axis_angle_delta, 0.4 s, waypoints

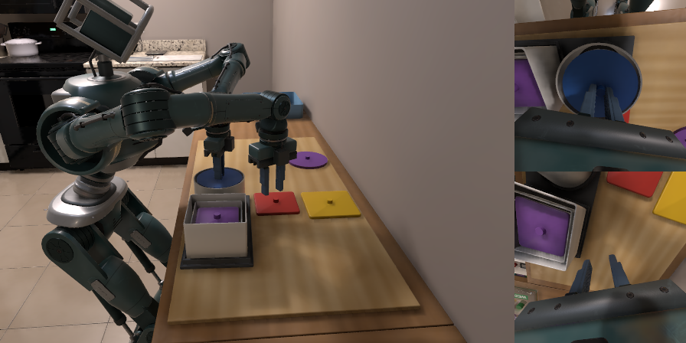R 501 -159 185, 0 0 -100, 76 65 0, 32. L 332 -5 143, 0 0 -100, 10 100 0, 16. Base. Camera 570 -1016 625, -11 90 -42, 99 12 0

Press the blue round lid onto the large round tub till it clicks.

right position: 0.1 0.0 0.0; rotation: 0.48 -0.88 -0.06 0.3
left position: 0.0 0.0 -2.2; rotation: 0.00 0.54 0.84 0.3; gripper: 0.8
base: -0.1 0.0 0.0
